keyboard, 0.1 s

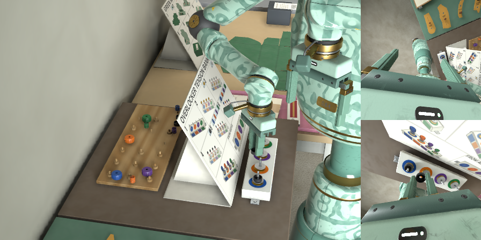R 207 961 1388, -1 100 0, -40 -1 92, 24. L 264 612 1025, 0 100 0, -66 0 75, 110. Base. Camera 1080, 0 53 85, 100 1 0

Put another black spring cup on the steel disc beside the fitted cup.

R> d4 f8 w5 x9
